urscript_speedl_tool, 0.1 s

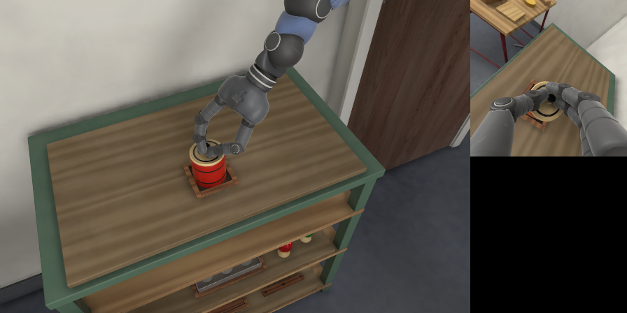R -73 617 554, -60 75 -28, -72 -35 60, 1, tips 0 -11 174, 15 4 175, -15 20 179. Base. Camera 746, -2 76 65, 100 2 0

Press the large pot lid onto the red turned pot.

speedl(in_tool([0.013, 0.022, -0.020, 0.00, 0.00, 0.00]), a=5)
rq_move(255)
set_thumb([0.000, 0.000, 0.000])
set_index([0.000, 0.000, 0.000])
set_middle([0.000, 0.000, 0.000])
set_base([0.000, 0.000, 0.00])
